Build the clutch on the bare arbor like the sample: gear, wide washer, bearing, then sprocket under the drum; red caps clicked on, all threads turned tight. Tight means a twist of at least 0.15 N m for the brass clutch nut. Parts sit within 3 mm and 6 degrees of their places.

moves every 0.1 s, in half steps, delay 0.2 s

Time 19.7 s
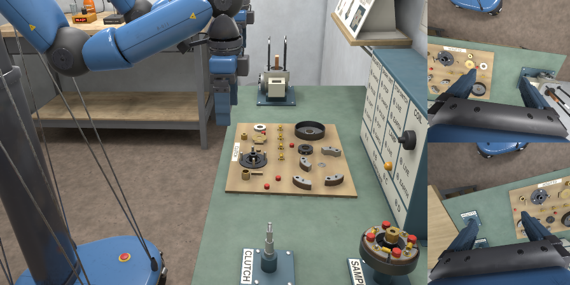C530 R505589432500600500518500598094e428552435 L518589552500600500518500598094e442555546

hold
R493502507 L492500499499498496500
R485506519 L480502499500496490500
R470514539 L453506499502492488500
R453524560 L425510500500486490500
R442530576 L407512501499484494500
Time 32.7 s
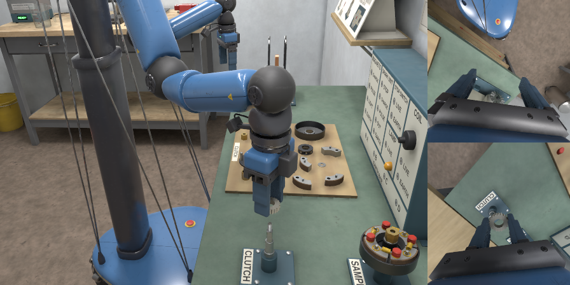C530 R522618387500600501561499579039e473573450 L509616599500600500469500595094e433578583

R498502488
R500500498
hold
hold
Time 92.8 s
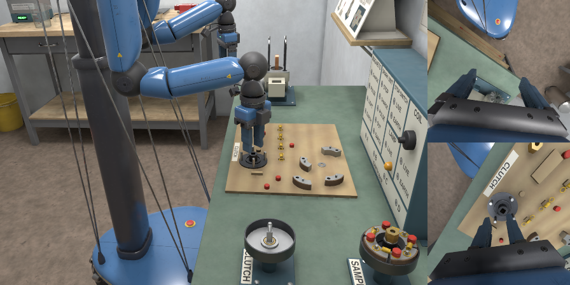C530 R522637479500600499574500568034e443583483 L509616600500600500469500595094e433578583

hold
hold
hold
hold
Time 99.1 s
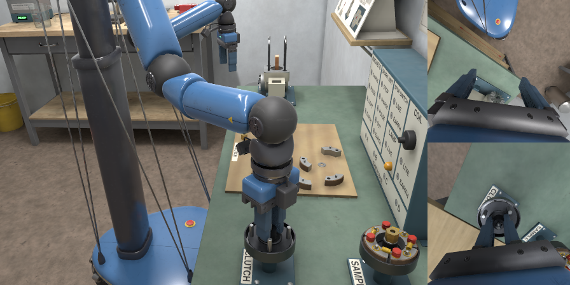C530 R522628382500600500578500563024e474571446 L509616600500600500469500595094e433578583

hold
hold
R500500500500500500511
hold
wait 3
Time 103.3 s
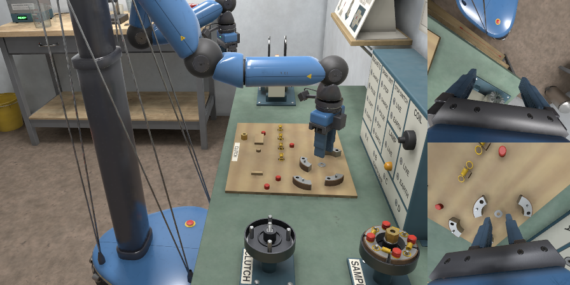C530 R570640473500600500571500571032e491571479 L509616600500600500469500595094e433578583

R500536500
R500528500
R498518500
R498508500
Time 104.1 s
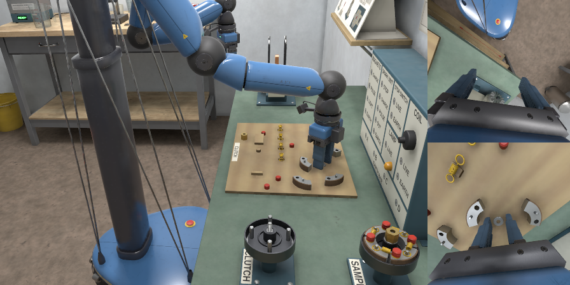C530 R570650473500600500571500571032e493570479 L509616600500600500469500595094e433578583

hold
hold
hold
hold
hold
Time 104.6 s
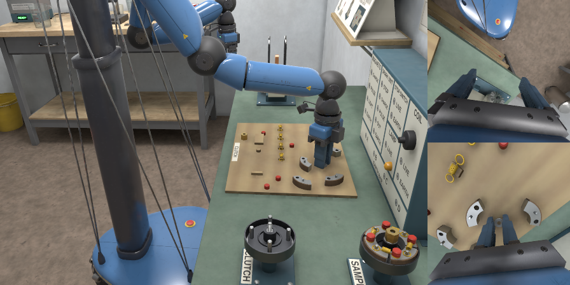C530 R570650473500600500571500571020e494570479 L509616600500600500469500595094e433578583

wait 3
R500502500
hold
hold
R498486500
R498468498
R497446492
R491432483
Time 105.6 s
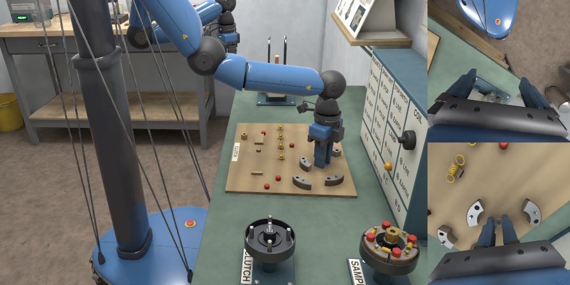C530 R570649473500600500571500571020e493570479 L509616600500600500469500595094e433578583

R474450454
R457476424
R451492409
R448498405
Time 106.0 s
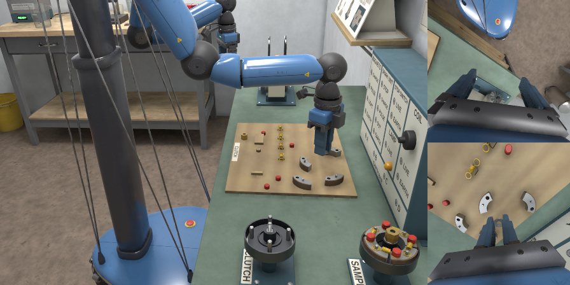C530 R567637468500600500571500571020e488573477 L509616600500600500469500595094e433578583

R448498405
R448494405
R448490407
R451482409
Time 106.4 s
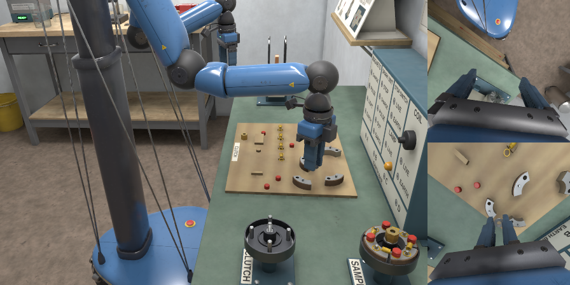C530 R556635447500600500571500571020e480576471 L509616599500600500469500595094e433578583

R451472411
R451464413
R454456414
R456452416
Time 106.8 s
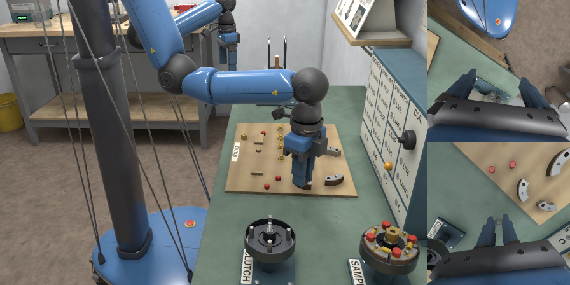C530 R545631426500600500571500571020e476577466 L509616600500600500469500595094e433578583

R454456416500500500500
R454460414
R453474412
R454490414
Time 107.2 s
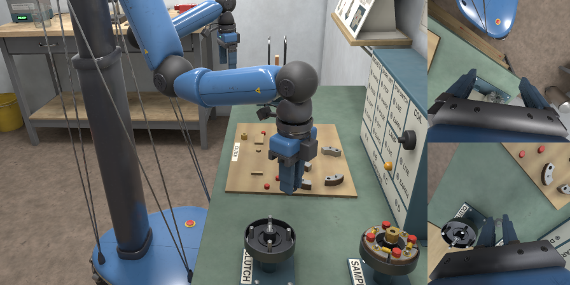C530 R535622407500600500571500571020e475575458 L509616600500600500469500595094e433578583

R460500426
R468504438
R477504457
R484504474
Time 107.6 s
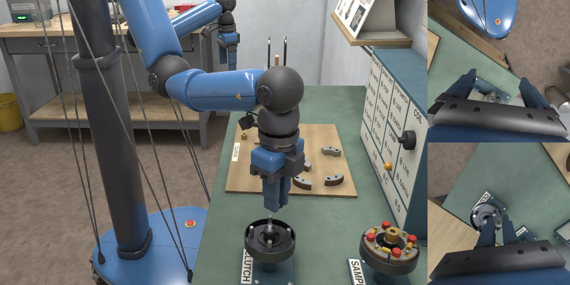C530 R525618389500600501571499571020e474572449 L509616600500600500469500595094e433578583

hold
R500500498
hold
hold
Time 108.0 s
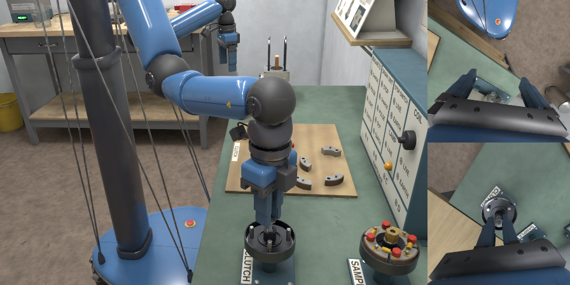C530 R521619382500600500571500571020e474571446 L509616600500600500469500595094e433578583

hold
R500504500
R500510500
R500512500
R500512500
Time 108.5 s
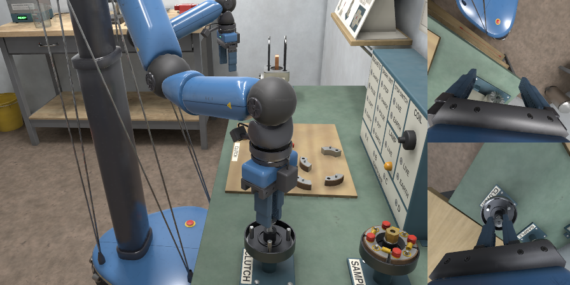C530 R521620382500600500571500571020e474571446 L509616600500600500469500595094e433578583

R500516500
R500520500
R500516500
R500512500
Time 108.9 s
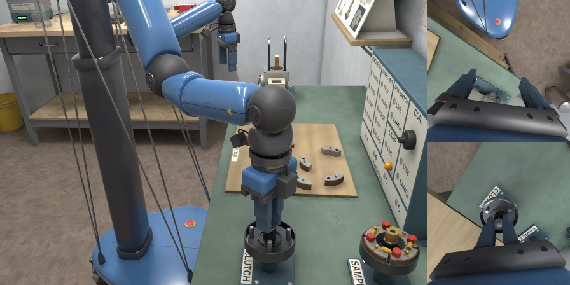C530 R521624382500600500571500571020e474571446 L509616600500600500469500595094e433578583

R500506500
hold
hold
R500502498
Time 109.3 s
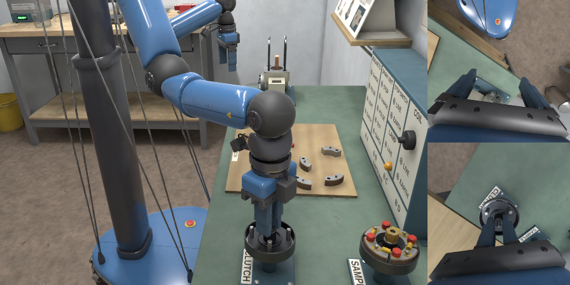C530 R521625382500600500571500571020e474571446 L509616600500600500469500595094e433578583

hold
hold
hold
R502502500500500500511
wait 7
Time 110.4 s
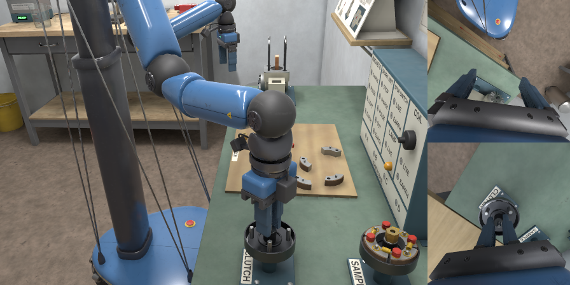C530 R521625382500600500571500571020e474571446 L509616600500600500469500595094e433578583

hold
R498498500
hold
hold
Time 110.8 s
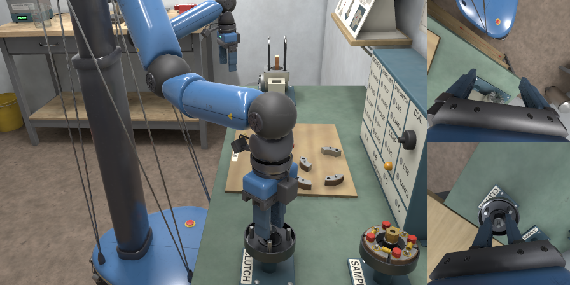C530 R522626382500600500571500571031e474571446 L509616600500600500469500595094e433578583

hold
R500486500
R503472504500498500500
R518464523500492500500
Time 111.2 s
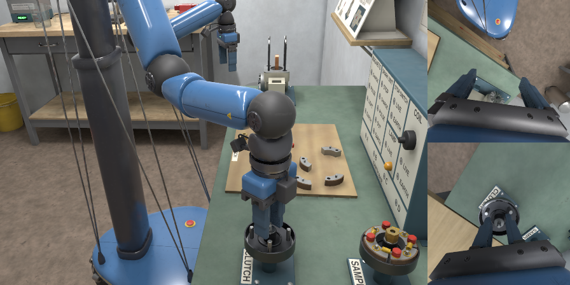C530 R521625382500600500571500571031e474571446 L509616600500600500469500595094e433578583

R536464547500482500485
R551484567500474500500
R560508579500470500500
R562526583500468500500
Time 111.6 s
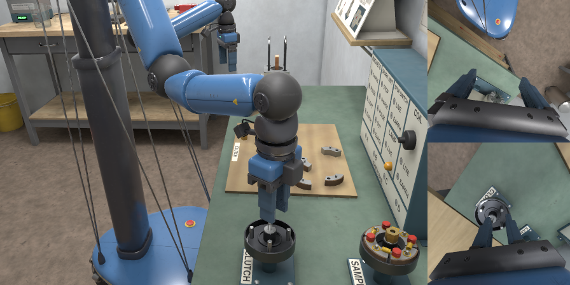C530 R525618387500600500566500575031e475572448 L509616599500600500469500595094e433578583

R564534581500468500500
R562540579502470500500
R561542577502470500500
R562538579500470500500
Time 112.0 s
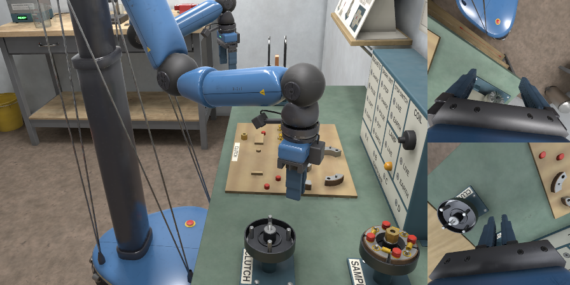C530 R539623405500600499546501589016e478573456 L509616600500600500469500595094e433578583

R564532581500470498500
R564526581502468498500
R564520583502468500500
R566514584500468500500
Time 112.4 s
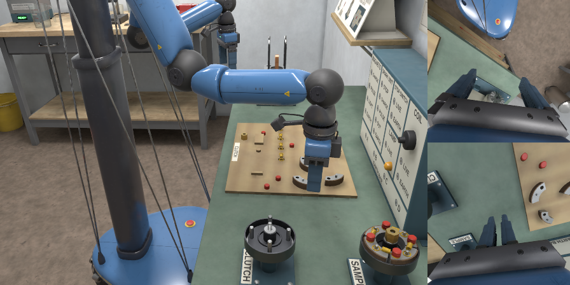C530 R553631423499600500524501597016e483573462 L509616600500600500469500595094e433578583

R564510583500468498500
R556510572500472498500
R546514557500478500500
R528518536502486500500
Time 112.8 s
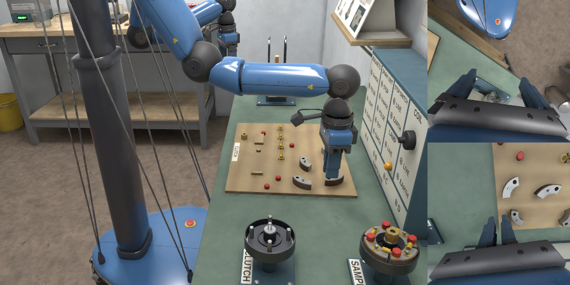C530 R567635442500600500499500600016e492569467 L509616600500600500469500595094e433578583

R513520516502494500500
R503512504
R500502500
hold
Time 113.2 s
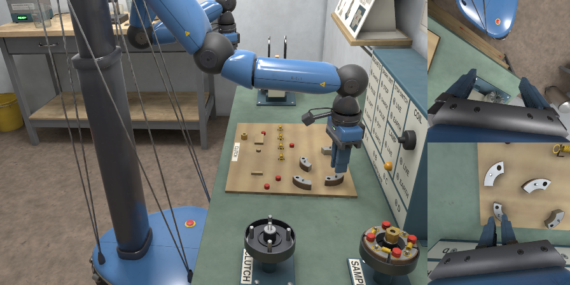C530 R574639450499600500487500599016e499566469 L509616600500600500469500595094e433578583

hold
hold
R498506500
R498514500
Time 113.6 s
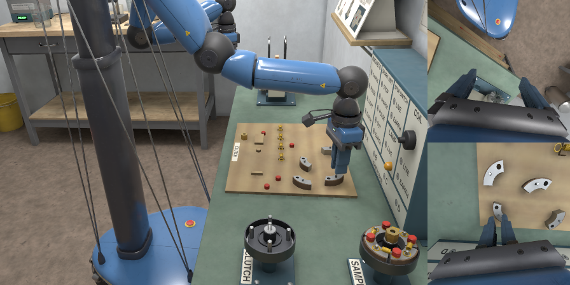C530 R574640450500600500487500599016e499566469 L509616600500600500469500595094e433578583

R498520500
R500520500
R500516500
R500510500
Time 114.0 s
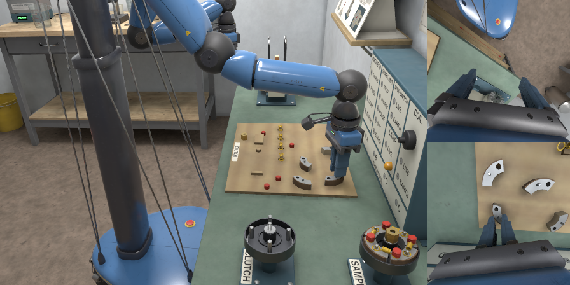C530 R574643450499600500487500599016e499565469 L509616600500600500469500595094e433578583

R500504500
hold
hold
R500500500500500498484
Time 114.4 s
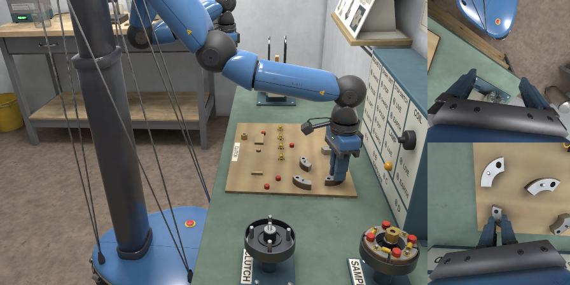C530 R574645450499600500487500599016e500565469 L509616600500600500469500595094e433578583

hold
hold
hold
hold
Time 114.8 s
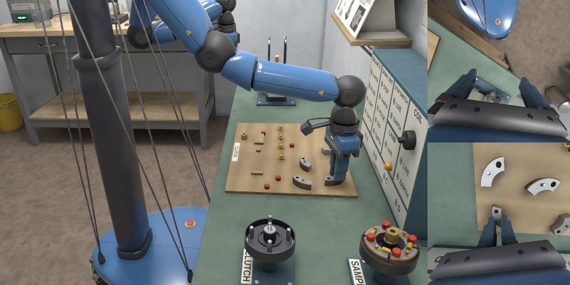C530 R574645450500600500487500599016e499565469 L509616600500600500469500595094e433578583

hold
hold
hold
R500486500
R498468498
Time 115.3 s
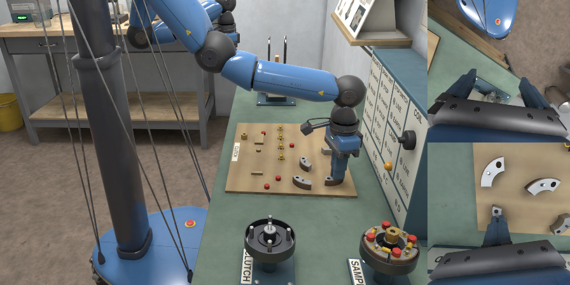C530 R574645450500600500487500599004e499565469 L509616600500600500469500595094e433578583

R492448491
R484438476
R467456449
R451482423500500502500
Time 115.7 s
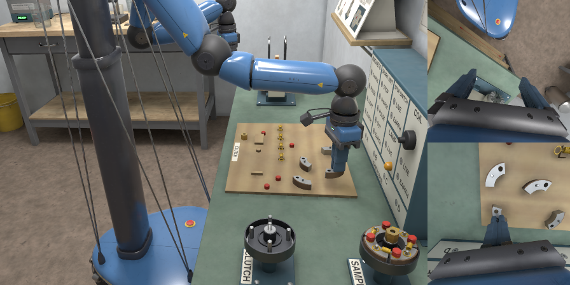C530 R573637449501600500487500599004e497567469 L509616600500600500469500595094e433578583

R445494410
R445494410
R445486412
R445476414
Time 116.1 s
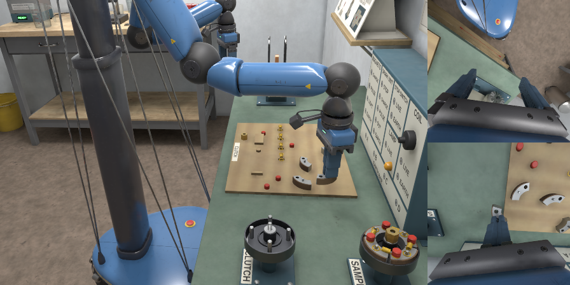C530 R563632432500600500487500599004e490570465 L509616600500600500469500595094e433578583

R448466417
R449458421
R451452423
R451448423500498500500
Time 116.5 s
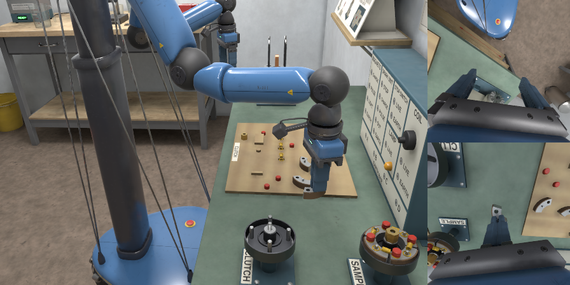C530 R551626413500600500487500599004e485571458 L509616600500600500469500595094e433578583

R450452419
R448460419
R448476419
R451490421
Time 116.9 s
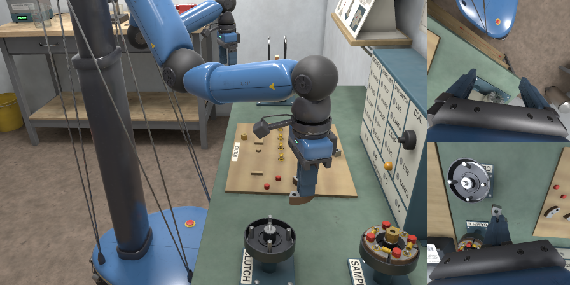C530 R540616395500600501486500599004e482570450 L509616600500600500469500595094e433578583

R456500430
R464504443
R475504459
R484502476
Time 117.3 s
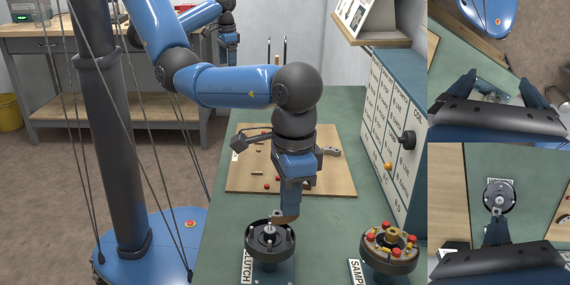C530 R529614379500600501486499599004e480566441 L509616600500600500469500595094e433578583

R492500489
hold
hold
R500500502
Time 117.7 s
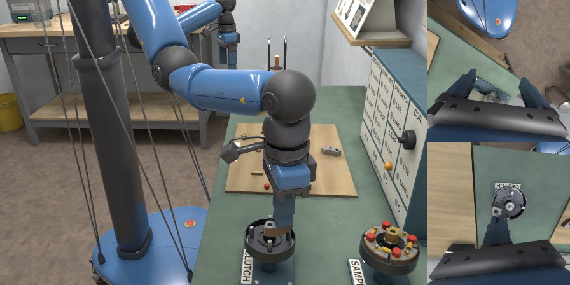C530 R526615374500600500486500599004e479565438 L509616600500600500469500595094e433578583

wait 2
R500510500
R500520500
R500522500
R500518500
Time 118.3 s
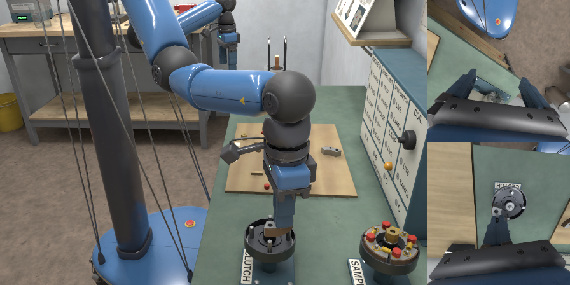C530 R526616374500600500486500599004e479565438 L509616600500600500469500595094e433578583

R500516500
R500516500
R500524500
R500528500
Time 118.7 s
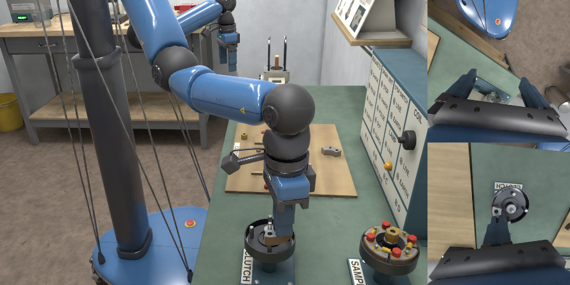C530 R526620374500600500486500599004e479565438 L509616600500600500469500595094e433578583

R500522500
R500514500
R500508502
hold
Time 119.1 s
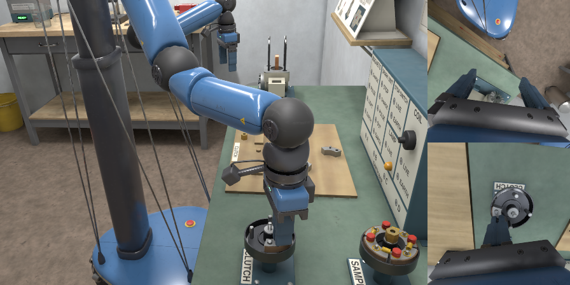C530 R526626374500600500486500599004e479565438 L509616600500600500469500595094e433578583

hold
R498502500500500500510
R498502500500500500508
hold
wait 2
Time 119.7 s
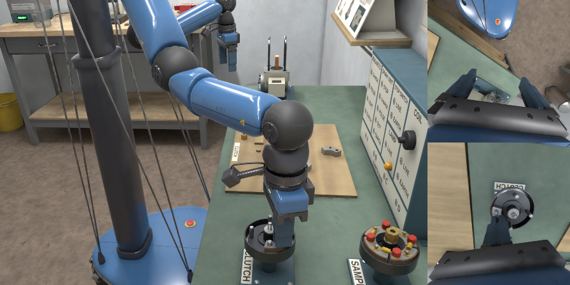C530 R526626374500600500486500599004e479565438 L509616600500600500469500595094e433578583

hold
hold
hold
R500488502
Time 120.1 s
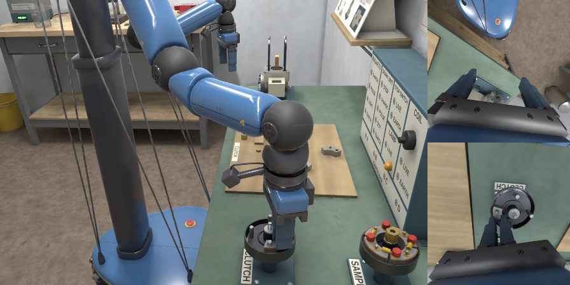C530 R526626374500600500486500599012e479565438 L509616600500600500469500595094e433578583

R501474504
R509458519500504500500
R519454540500508500500
R529474564500512500500
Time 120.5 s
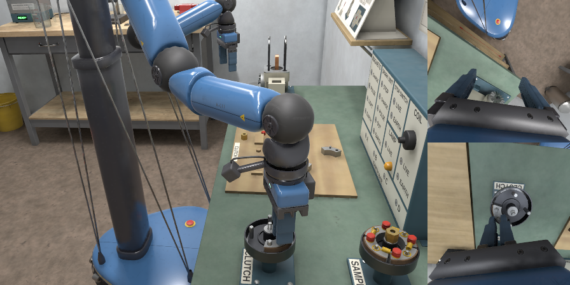C530 R527622375500600500487500599012e479565439 L509616600500600500469500595094e433578583

R538502585500516500504
R541522593500518502500
R543530590500518502500
R540536587502518500500
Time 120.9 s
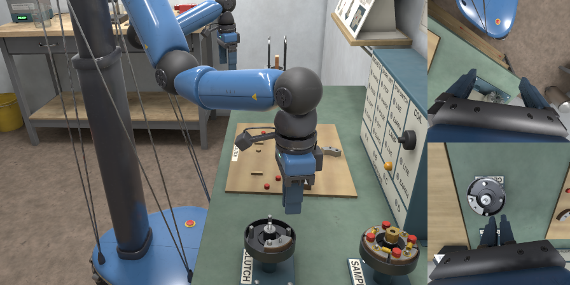C530 R534619390500600500497500600012e479569447 L509616600500600500469500595094e433578583

R538538585502516498500
R538538585500516500500
R540534587500518500500
R543528588500518500500
